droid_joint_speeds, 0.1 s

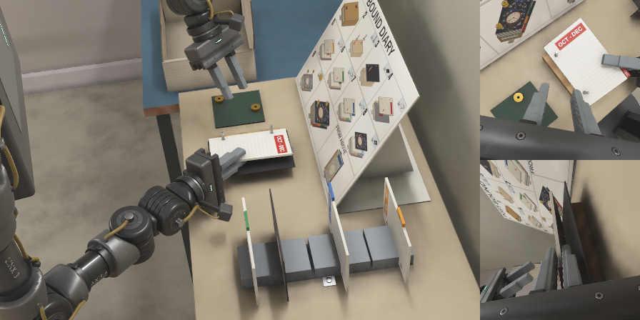R joints -4 -2 -38 90 5 -5 -102, 485 70 53, 83 54 -12, -3 -18 -98, 9. L joints 92 42 -121 111 -33 -11 -88, 517 194 127, 24 -40 -88, -86 -51 0, 32. Torso joints 834. Base. Camera 279 -1019 1100, 14 71 -69, 96 -27 -9

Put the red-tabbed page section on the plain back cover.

[-0.06, 0.16, 0.05, 0.16, -0.05, -0.02, 0.09, 0.91, 0.00, 0.00, 0.00, 0.00, 0.00, 0.00, 0.00, 0.71, 0.000, 0.000, 0.000, 0.00]
